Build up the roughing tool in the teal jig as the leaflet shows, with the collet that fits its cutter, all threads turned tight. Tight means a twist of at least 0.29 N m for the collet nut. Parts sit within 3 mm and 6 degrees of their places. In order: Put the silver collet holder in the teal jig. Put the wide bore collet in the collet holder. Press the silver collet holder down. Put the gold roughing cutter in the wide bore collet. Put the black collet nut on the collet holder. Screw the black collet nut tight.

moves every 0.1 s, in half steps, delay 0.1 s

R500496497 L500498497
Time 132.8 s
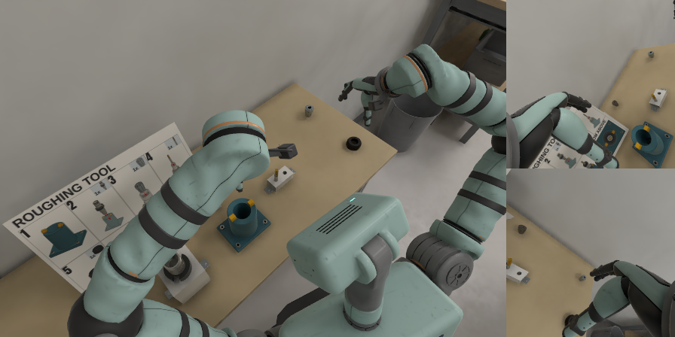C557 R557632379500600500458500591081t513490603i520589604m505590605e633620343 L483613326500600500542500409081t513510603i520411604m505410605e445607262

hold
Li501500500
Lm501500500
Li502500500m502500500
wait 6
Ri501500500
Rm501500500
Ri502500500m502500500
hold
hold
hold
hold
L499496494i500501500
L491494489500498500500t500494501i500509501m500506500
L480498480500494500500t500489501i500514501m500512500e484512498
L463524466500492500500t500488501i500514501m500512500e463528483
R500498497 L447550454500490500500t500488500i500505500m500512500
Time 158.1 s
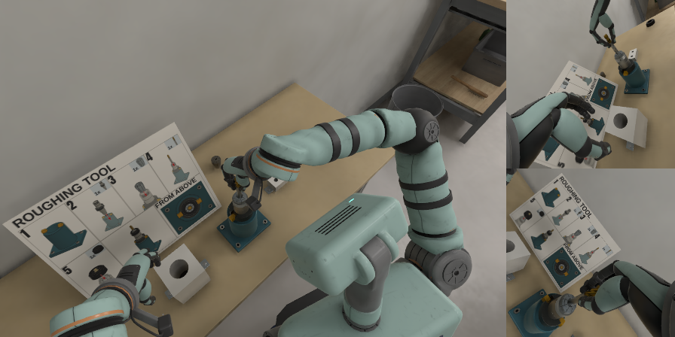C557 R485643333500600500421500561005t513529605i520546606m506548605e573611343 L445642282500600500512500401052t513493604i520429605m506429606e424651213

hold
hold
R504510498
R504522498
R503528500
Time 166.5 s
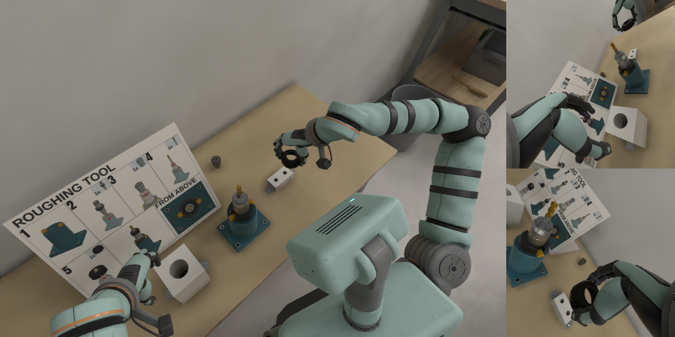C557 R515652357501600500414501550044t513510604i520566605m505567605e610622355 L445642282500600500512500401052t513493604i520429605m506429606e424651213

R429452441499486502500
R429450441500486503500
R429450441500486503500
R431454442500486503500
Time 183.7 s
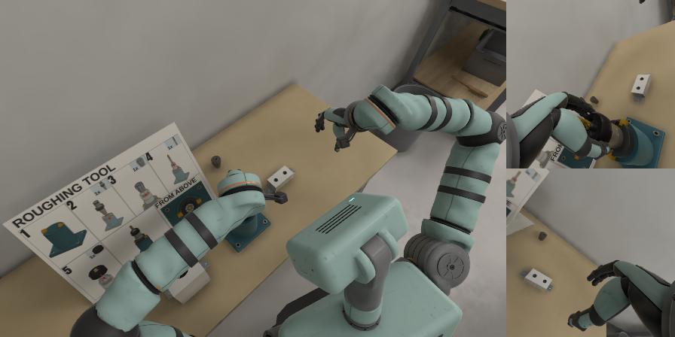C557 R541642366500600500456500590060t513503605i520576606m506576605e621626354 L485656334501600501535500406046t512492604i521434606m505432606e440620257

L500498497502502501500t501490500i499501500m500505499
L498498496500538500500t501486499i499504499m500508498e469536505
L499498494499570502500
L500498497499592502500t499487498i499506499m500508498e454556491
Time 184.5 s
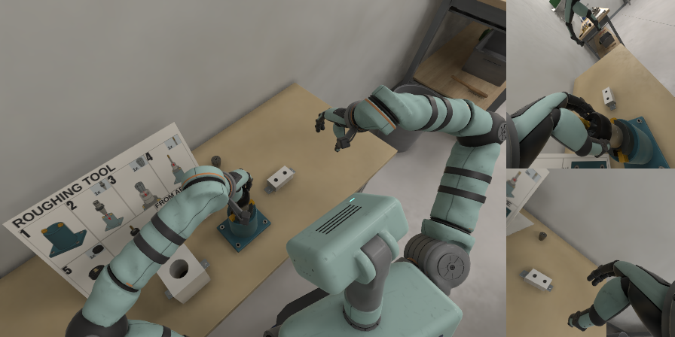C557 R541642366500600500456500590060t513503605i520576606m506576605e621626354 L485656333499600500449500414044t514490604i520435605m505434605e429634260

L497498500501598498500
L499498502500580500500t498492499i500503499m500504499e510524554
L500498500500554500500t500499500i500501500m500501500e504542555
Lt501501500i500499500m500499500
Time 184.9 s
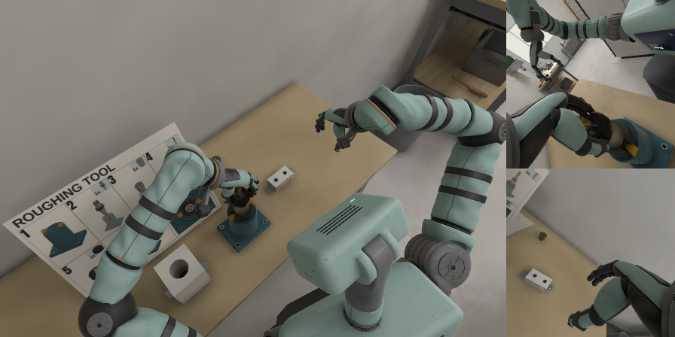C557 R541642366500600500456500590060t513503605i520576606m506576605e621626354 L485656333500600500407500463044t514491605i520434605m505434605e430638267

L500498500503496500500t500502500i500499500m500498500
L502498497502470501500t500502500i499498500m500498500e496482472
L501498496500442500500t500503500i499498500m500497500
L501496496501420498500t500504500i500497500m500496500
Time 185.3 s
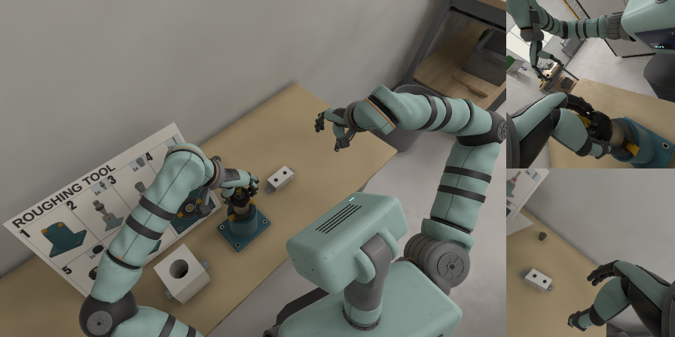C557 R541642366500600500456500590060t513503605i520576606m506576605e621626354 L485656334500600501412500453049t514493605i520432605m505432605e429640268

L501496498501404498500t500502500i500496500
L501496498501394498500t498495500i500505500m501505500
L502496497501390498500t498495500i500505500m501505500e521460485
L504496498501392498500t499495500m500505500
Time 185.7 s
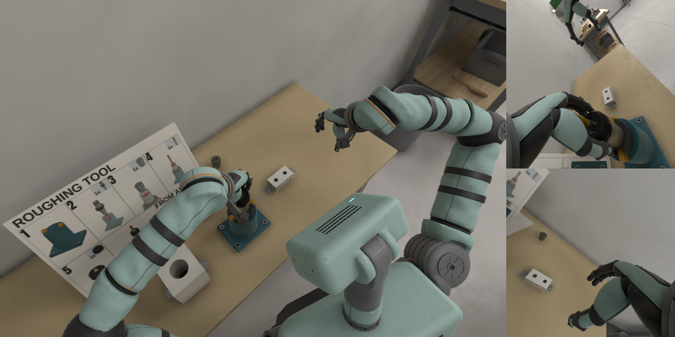C557 R541642366500600500456500590060t513503605i520576606m506576605e621626354 L485656333500600501458500409052t514495605i520430605m505429605e430632257

L503496500501398498500t500496500i500499500m500499500
L500496497502410501500t500499500i500501500m500501500e550450519
L500494497502434501500t501495500i500503500m500503500
L500496500502466501500t501491499i500506500m500506499e517492525
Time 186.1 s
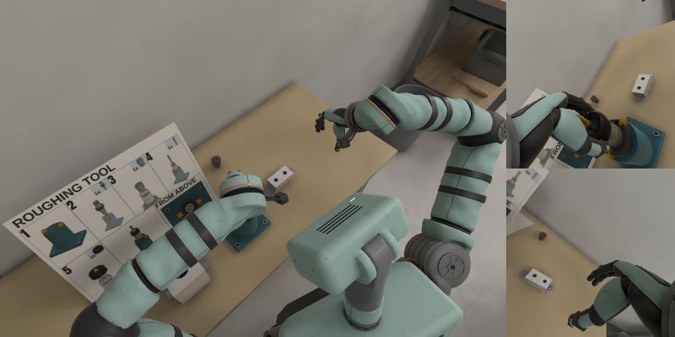C557 R541642366500600500456500590060t513503605i520576606m506576605e621626354 L485656333501600501537501407047t512491605i520432605m506431605e438621258

L501496498499502502500t501489499m500507499
L500498497499538502500e472532502
L501498496500570500500t501487499i499507499m500507499
L500498497500590500500
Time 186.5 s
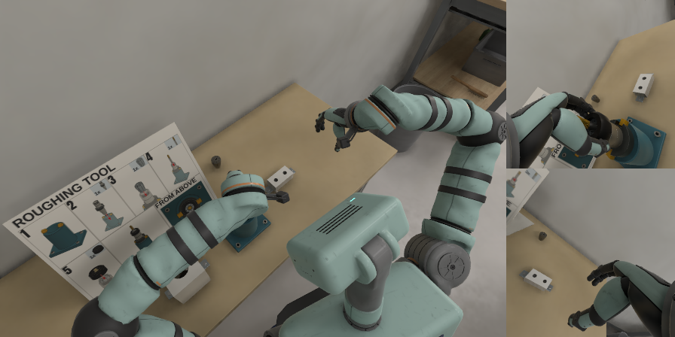C557 R541642366500600500456500590060t513503605i520576606m506576605e621626354 L485656334500600501533501406044t513490605i521434606m505433605e438623260

L501498498500602503500e456556493
L501498498500610503500
L500498497500610500500
L501498498500606500500e496524529
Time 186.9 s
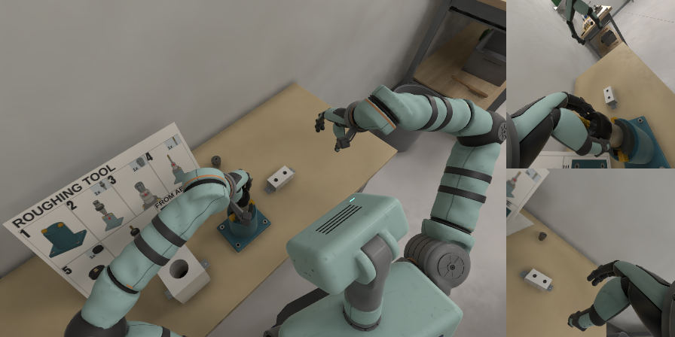C557 R541642366500600500456500590060t513503605i520576606m506576605e621626354 L485656333499600501460500408044t514490605i520434605m505433606e429634259

L500498500500598500500
L501498498500582500500t499492499i499504499m500504499
L501498498500556500500t499499500i500501500m500501500e506530546
L500498500498526499500t499501500i500499500m500499500e502536541
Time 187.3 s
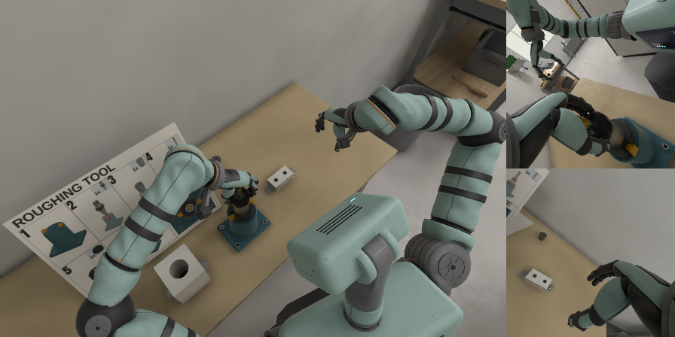C557 R541642366500600500456500590060t513503605i520576606m506576605e621625354 L485656333500600502408500462044t515490605i520434605m505433606e430638266

L500498500498498499500t499501500i500498500m500498500
L501498498500472500500t500502500i500498500m500497500e499484482
L502496497500442500500t500502500i500498500m500497500
L502496494500418500500t500504500i500496500m500496500
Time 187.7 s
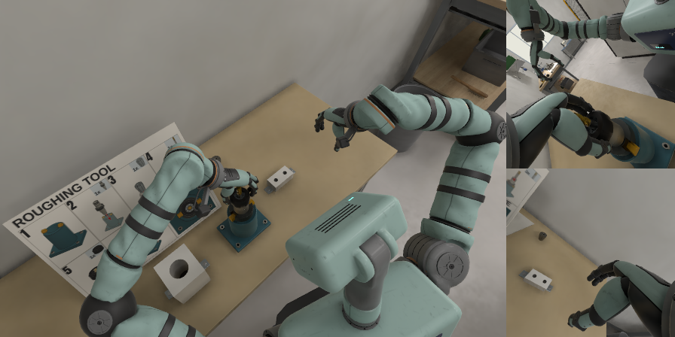C557 R541642366500600500456500590060t513503605i520576606m506576605e621626354 L485656334500600501412500453049t514493605i521431605m505431606e429640268

L501498496501404498500t500503500i500497500
L501498498501394498500t499501500i500497500
L503496500501390498500e522458486
L503496500501392498500
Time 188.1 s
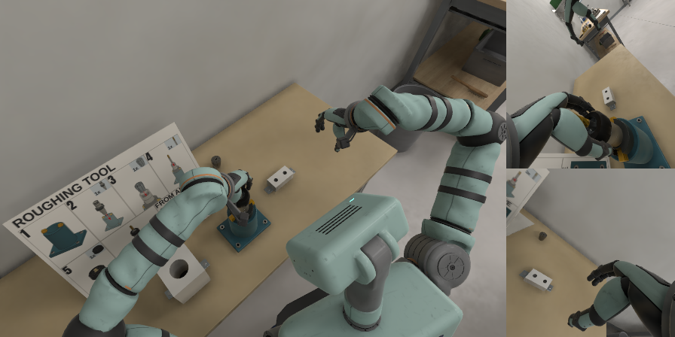C557 R541642366500600500456500590060t513503605i520576606m506576605e621626354 L485656333500600500467500405055t514495605i521428605m505428606e430632257

L503496500500398500500t499499500
L501496498502410501500t499497500i499505500m500505500e550450519
L500494497502434501500t500496500
L500494497502460501500m500505500e521488523
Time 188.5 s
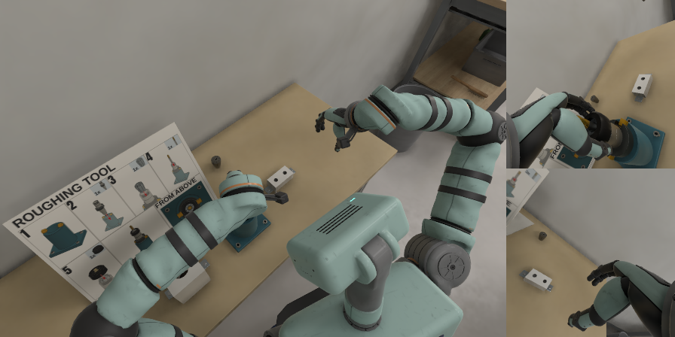C557 R541642366500600500456500590060t513503605i520576606m506576605e621626354 L485656334501600501532501405053t513494605i520428605m505428606e439621259

L500496497502482501500t500497500i500505500m500506500
L500498497500494500500t500501500i500505500m500501500
L500498497i500505500
Lt500497500i500501500m500502499
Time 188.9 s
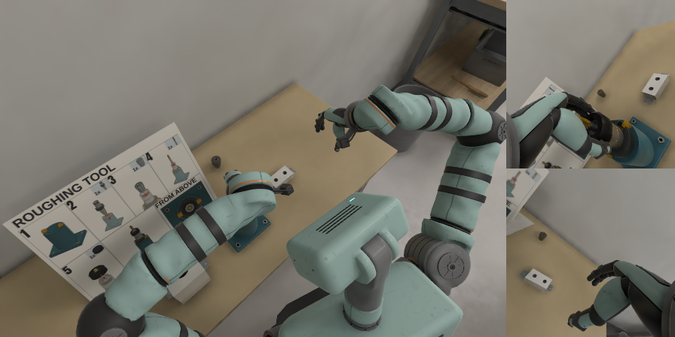C557 R541642366500600500456500590060t513503605i520576606m506576605e621626354 L485656334501600502549501413046t513492605i520433605m505433606e441619261

L502498497499506502500t500492500i500502500m500505499
L502498497499518502500t501487499i499504499m500507498
L502498497500536500500i499505499
L502498497500558500500i499507499m500507499e460542493
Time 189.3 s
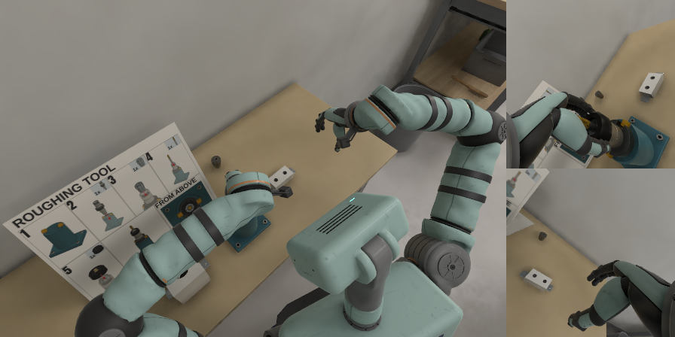C557 R541642366500600500456500590060t513503605i520576606m506576605e621626354 L485656334500600501540501408044t513491605i520433605m505434605e440620261

L501498498500574500500t500489499
L501498498502584501500
L501498498502588501500e465548497
L500498497500590500500
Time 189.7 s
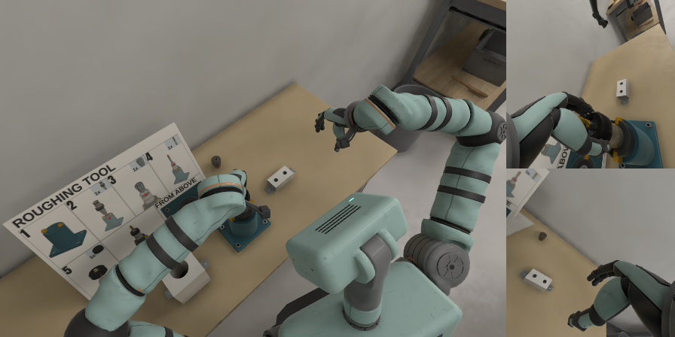C557 R541642366500600500456500590060t513503605i520576606m506576605e621626354 L485656334500600501492501400044t514491605i519434605m505434605e432629258

L498498499500590500500
L500498500500590500500
L500500500499588502500
L500500500499580502500t497489498i500506499e511508540
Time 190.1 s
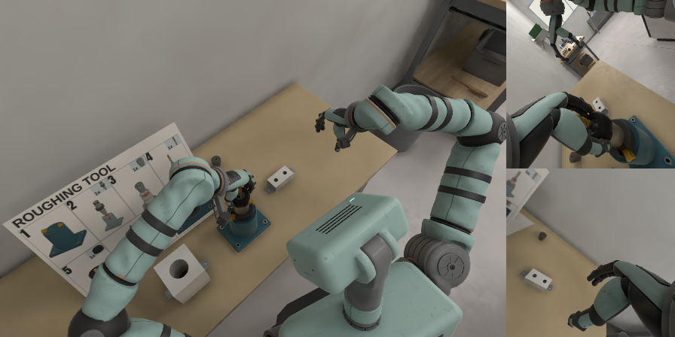C557 R541642366500600500456500590060t513503605i520576606m506576605e621626354 L485656334500600501425501434044t515491605i520434605m505435606e428637261

L500498500500564500500t498493499i500504499m500504499e512516548
L501500498500542500500t500499500i500501500m500501500e503538547
L500500497500520500500t500501500i500499500m500499500
L498498499499496502500t500501500i500498500m500498500
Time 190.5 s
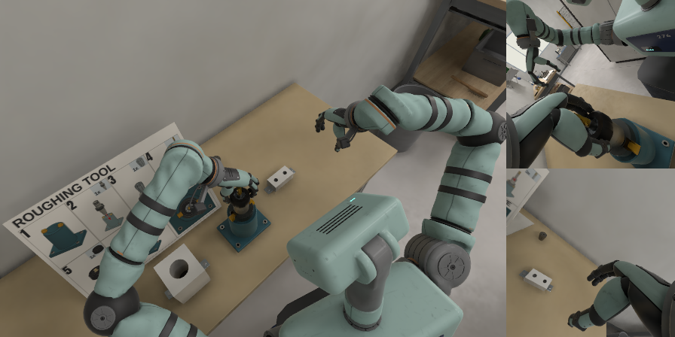C557 R541642366500600500456500590060t513503605i520576606m506576605e621626354 L485656334501600502405501469045t514492605i520433605m505434606e430641270

L500496497499472502500t500502500i500498500m500497500e498482479
L502496497500442500500t500503500i499498500m500497500e498460452
L501496496500418500500t500504500i499497500m500497500
L501496496500402500500t500502500i500497500m500496500
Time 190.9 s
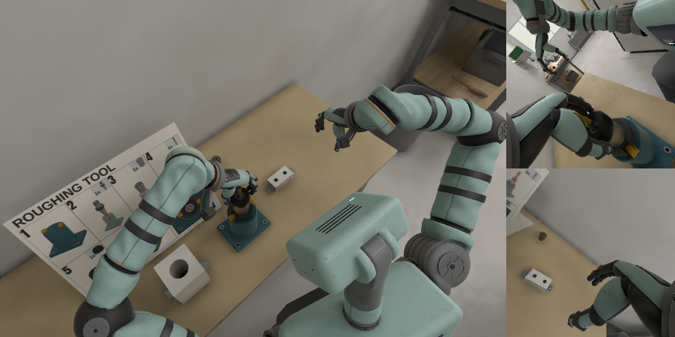C557 R541642366500600500456500590060t513503605i520576606m506576605e621625354 L485656334500600501419500442050t514494605i520430605m505431606e429637265

L502498497501394498500t498494500i501505500m500505500
L502498497501390498500t498494500i501505500m500505500e521460481
L502496497501392498500i500505500
L501494498503398500500t500499500i500501500m500501499
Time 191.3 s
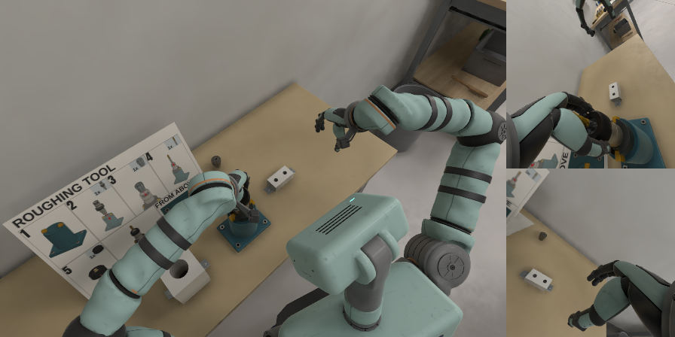C557 R541642366500600500456500590060t513503605i520576606m506576605e621626354 L485656333500600500485500401046t512491605i520432605m505432606e432629256

L501494498502410501500t501495500i499502500m500503499e549450518
L502494497502432501500t502490500i499504500m500505499
L502496497502464501500t502488499i499506500m500507499e520488520
L501498498502502501500
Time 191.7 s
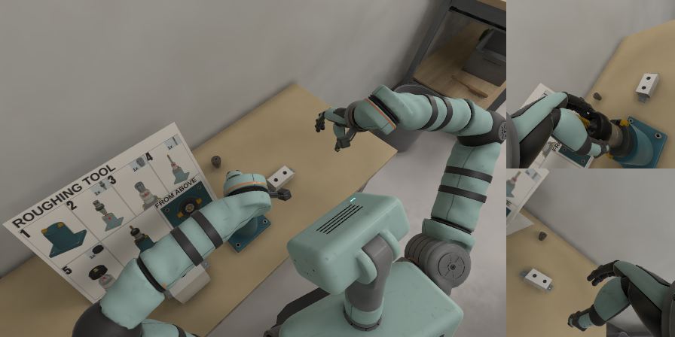C557 R541642366500600500456500590060t513503605i520576606m506576605e621625354 L485656333500600501542501409045t512490605i520433605m505433605e441619258

L498498499500538500500t502489498i499507499m500508498
L500498497499570502500e456544493
L501498498499590502500t500488499
L501498498500602500500
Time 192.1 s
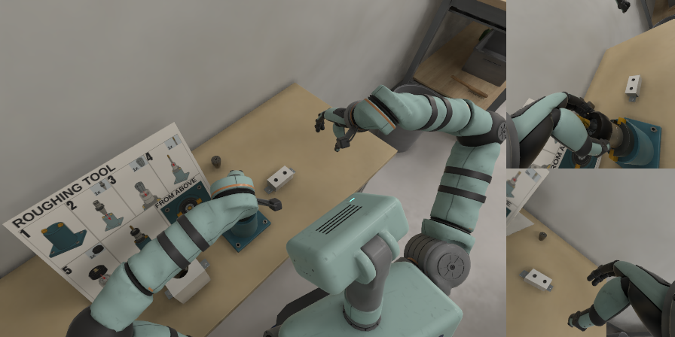C557 R541642366500600500456500590060t513503605i520576606m506576605e621626354 L485656334500600501516501401044t514490604i520434605m505434605e436624258

L501498498502608501500e467552508
L498498499502610501500
L500498500500606500500e491540543
L500498500500598500500
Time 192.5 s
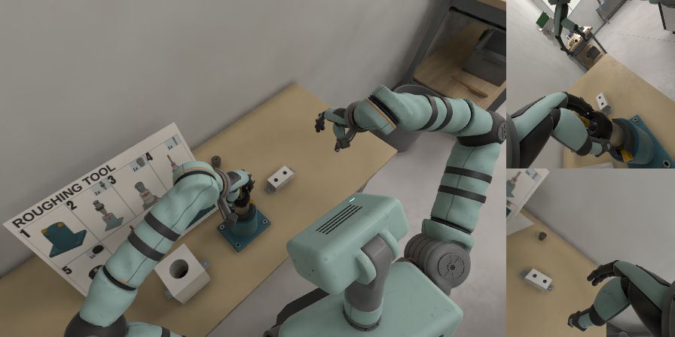C557 R541642366500600500456500590060t513503605i520576606m506576605e621626354 L485656334500600501440501420044t515490605i520434605m505434605e429634259

L500498500500580500500t498493500i500503500m500503500e508526553
L501498498500554500500t499499500i500501500m500501500e507534552
L501498498500526500500t500501500i500499500m500499500e503532540
L500498500500500500500t500501500i500498500m500498500
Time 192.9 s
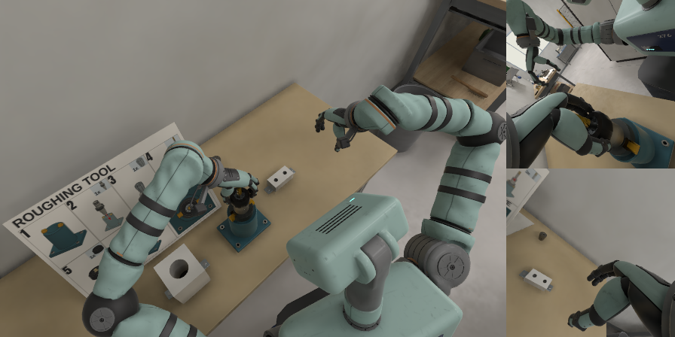C557 R541642366500600500456500590060t513503605i520576606m506576605e621626354 L485656334500600502405501468045t515491605i520433605m505434605e430641269

L501498498499472502500t500502500i500498500m500498500e498482479
L501496496497442500500t499502500i500498500m500497500e499456450
L501496496500418500500t500504500i500497500m500496500
L501498496501402498500t500503500
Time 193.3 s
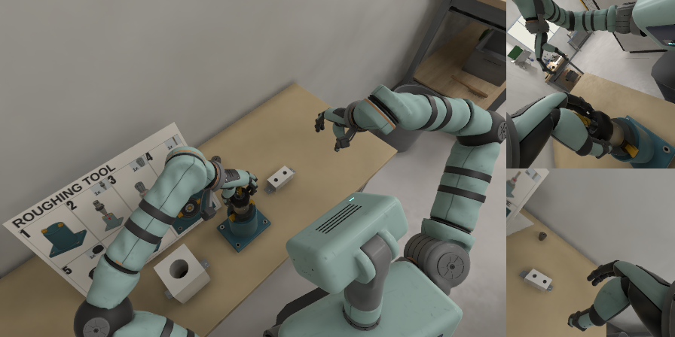C557 R541642366500600500456500590060t513503605i520576606m506576605e621625354 L485656334499600500419500442050t515493605i520430605m505431605e429637265

L501496498501394498500t499501500i500498500m500497500
L501496498501390498500t498499500e521460481
L502496497501392498500i500499500
L504496498503398500500m501499500
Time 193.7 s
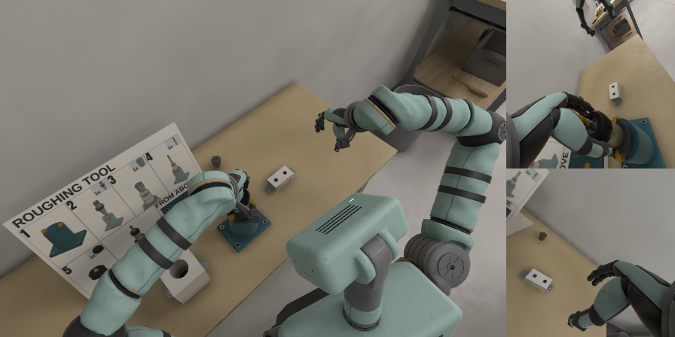C557 R541642366500600500456500590060t513503605i520576606m506576605e621626354 L485656333500600500485500401054t514495605i520428605m505428605e432629256

L504494498502410501500t499497500i500505500m501505500e549450518
L501494498502434501500t499497500
L501496498502458501500t499497500i500505500m500505500e525484520
Lt500497500i500505500m500505500
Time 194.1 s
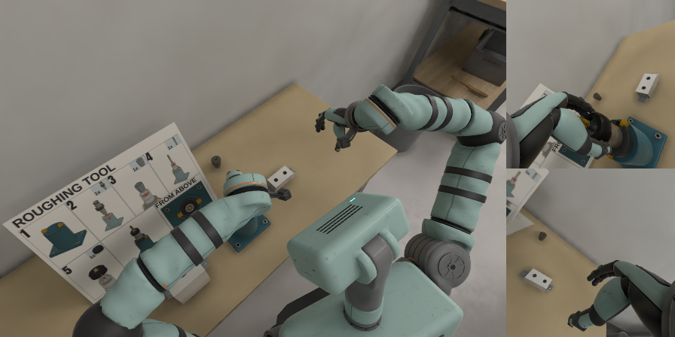C557 R541642366500600500456500590060t513503605i520576606m506576605e621626354 L485656334501600501542501409048t513492605i520432605m506431605e441619258

L500498497500496500500t500497500i500501500m500501500
Lt500500499
Lt500495499i499502499m500502499
Lt501491500i499505500m500505499
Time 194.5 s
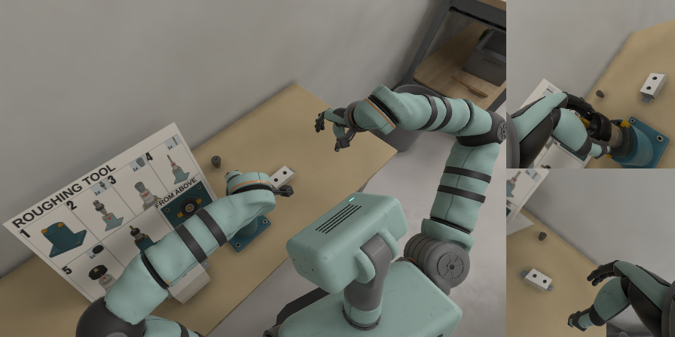C557 R541642366500600500456500590060t513503605i520576606m506576605e621626354 L485656334501600501547501411047t513492604i520433605m506432605e442618259

Lt501490500i499506500m500506499
Lt501488499i499508499m500508499
L501498496
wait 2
L501498496500516500500
L501498496500536500500
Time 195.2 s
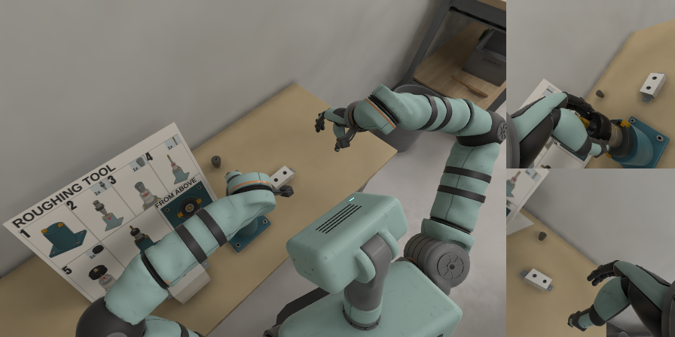C557 R541642366500600500456500590060t513503605i520576606m506576605e621626354 L485656334500600501546501411044t513490605i520434605m506433605e442618259

L501498496500562500500e458540494
L501498496499586502500
L501498496502600501500e455556494
L501498496502608501500
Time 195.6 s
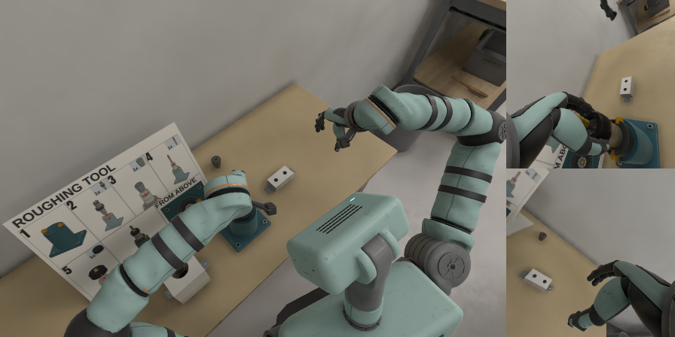C557 R541642366500600500456500590060t513503605i520576606m506576605e621625354 L485656333500600500504500400044t514490605i520433605m505433605e434625257

L500498497500610500500t499489499
L500498497500610500500e489540539
L501498498500600500500
L500498500500586500500t499492499i500506500m500506499e506530556
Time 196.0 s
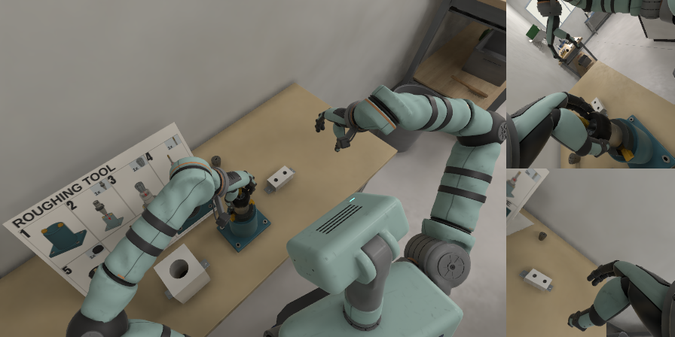C557 R541642366500600500456500590060t513503605i520576606m506576605e621626354 L485656333500600501423500436044t513490605i520434605m505433605e429635260

L501498498500562500500t500497500i500502500m500502500e504538552
L500500497500536500500t500501500i500499500m500499500e503538544
L498498499500508500500i500498500m500498500
L500496500500480500500t500501500i500498500m500498500e498492489
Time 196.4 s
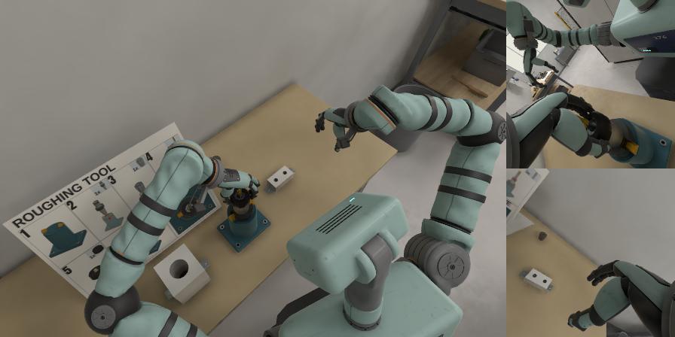C557 R541642366500600500456500590060t513503605i520576606m506576605e621626354 L485656333500600501405501470046t514491605i520433605m505432606e430642270

L502496497500450500500t500502500i499498500m500497500e496466455
L501496496500426500500t500504500i499496500m500496500
L500496497501406498500i500497500
L501498498501394498500t499497500i500503500m500504500
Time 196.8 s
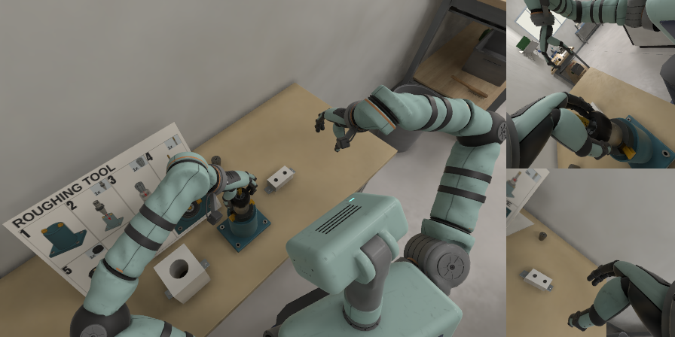C557 R541642366500600500456500590060t513503605i520576606m506576605e621626354 L485656333500600501426500432052t514494605i520429605m505429606e429637263

L501496498501392498500t499495500i500505500
L503496500501392498500i500505500m500505500
L504496498501394498500t500495500i501500500m500501500e541450508
L502496497502404501500t500499500i500501500m500501499
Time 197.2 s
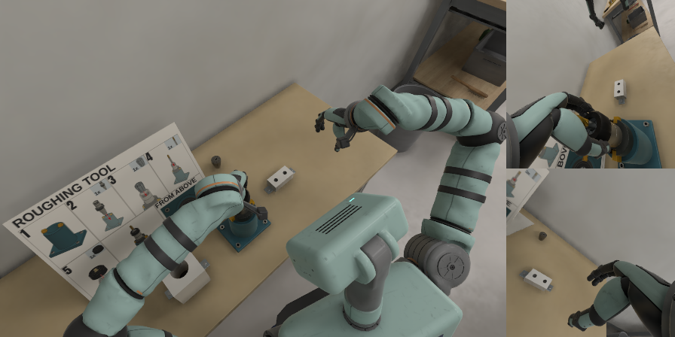C557 R541642366500600500456500590060t513503605i520576606m506576605e621626354 L485657333501600500499500400046t512491605i520432605m505432606e433627256

L501494498502428501500t501495500i499503500m500504499
L500494497502454501500t501491499i499506499m500507498e530474517
L500496497502490501500t501488499m500507499
L500498497500526503500
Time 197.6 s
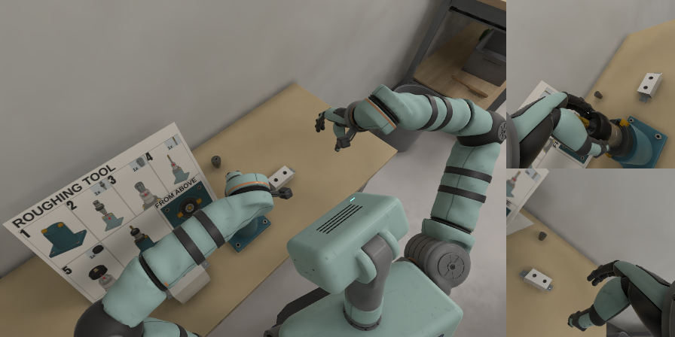C557 R541642366500600500456500590060t513503605i520576606m506576605e621626354 L485656333501600501543501410045t512490605i520433605m505432605e441618258

L501498496499562502500t502488499i499506500m500507499
L502498497500586500500e450556491
L500498497502600501500t500489499
L500498497500606500500
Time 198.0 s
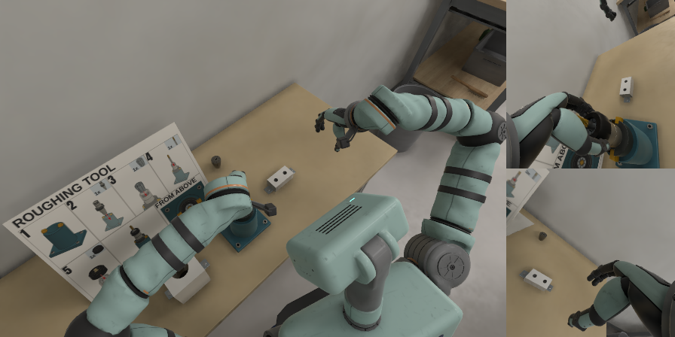C557 R541642366500600500456500590060t513503605i520576606m506576605e621626354 L485656333500600501503501400044t513489605i520433605m505433605e434625257

L501498498500610500500e475546521
L501498498500608500500
L501498498500600500500
L501498498500588500500t499491499i500505499m500505499e506530556
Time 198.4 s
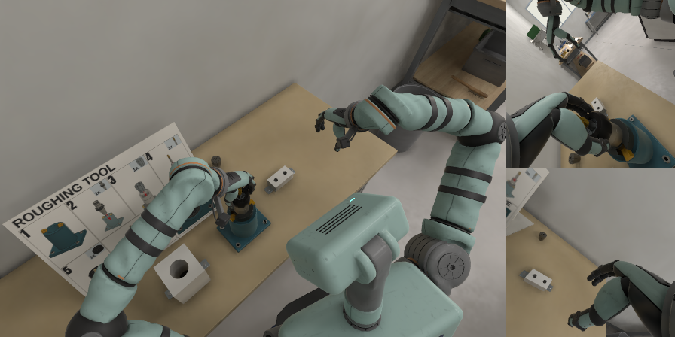C557 R541642366500600500456500590060t513503605i520576606m506576605e621625354 L485656333500600501423501436044t514490605i520433606m505433605e429635260

L501498498500562500500t500497500i500502500m500502500e503542557
L501498498500534500500t500501500i500499500m500499500e502542548
L501498498499506502500t500501500i500498500m500498500
L502498497499480502500t499502500i500498500m500498500e500490490
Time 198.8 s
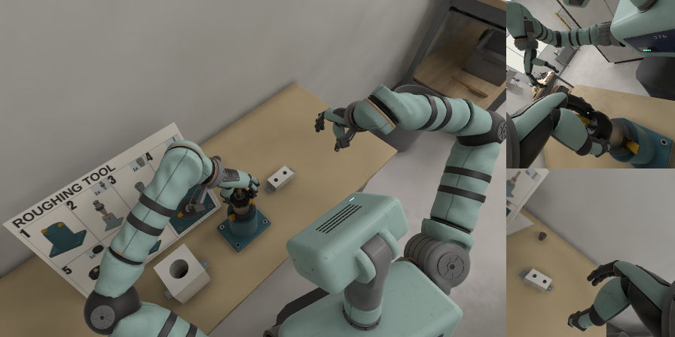C557 R541642366500600500456500590060t513503605i520576606m506576605e621626354 L485656333501600502405501470046t514491605i520432606m505432606e429642270

L502496497500450500500t500502500i500498500m500497500e497464456
L501496498500426497500t500504500i500497500m500496500
L500496497501406498500t500503500m500497500
L501498496500394500500t499497500i500503500m500504500
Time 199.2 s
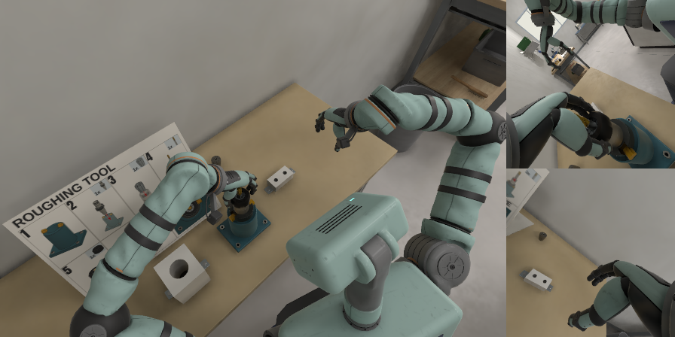C557 R541642366500600500456500590060t513503605i520576606m506576605e621625354 L485657333500600501426500432053t514494605i520429605m505429606e429637262

L502496497501390498500
L503496500501392498500i500505500m500505500
L503496500501396498500t499496500i500505500m500500499e540452509
L501496498503404500500t500496500i500500499
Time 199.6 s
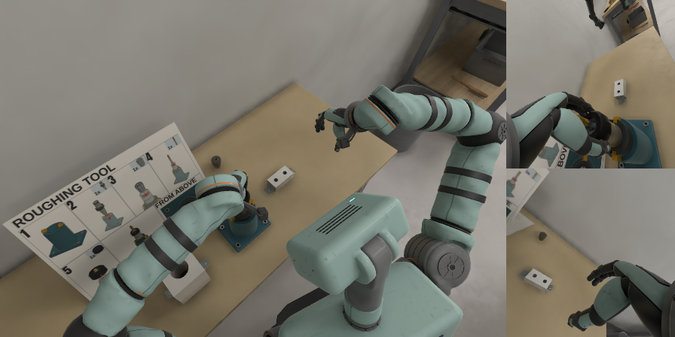C557 R541642366500600500456500590060t513503605i520576606m506576605e621626354 L485657333501600500498500400047t513491605i520432606m505432606e433627256

L500494497502426501500t500497500i500501500m500503500
L500494497502454501500t501493499i499503499m500506499e531474518
L501496498502490501500t501489499i499506500m500507499
L501498498500526503500t502489499
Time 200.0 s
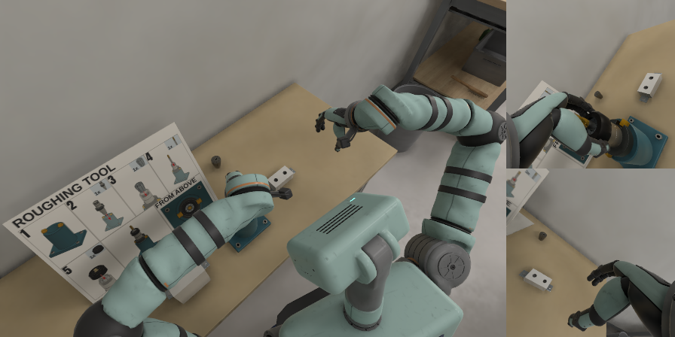C557 R541642366500600500456500590060t513503605i520576606m506576605e621626354 L485656333501600501543501410045t512490605i520432605m505432605e441618258

L501498496499562502500t502488499i499507500m500506499
L502498497500586500500e450556491
L501498498500600500500
L500498497499608502500i500507499
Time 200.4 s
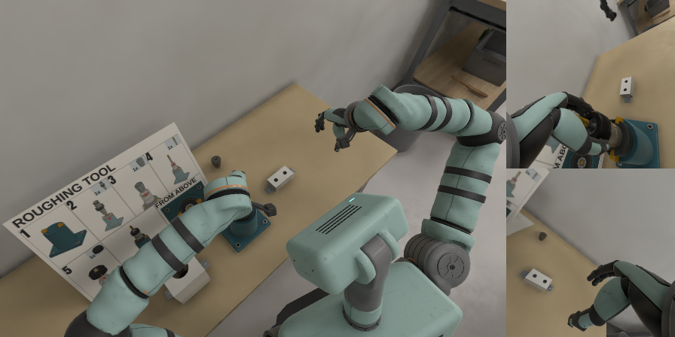C557 R541642366500600500456500590060t513503605i520576606m506576605e621626354 L485656333500600501494501400044t513489605i520433606m505433605e434625257

L501498498502610501500e476544520
L501498498500608500500
L501498498500598500500e499530549
L501498498500586500500t499491499i499505499m500504499e505532558
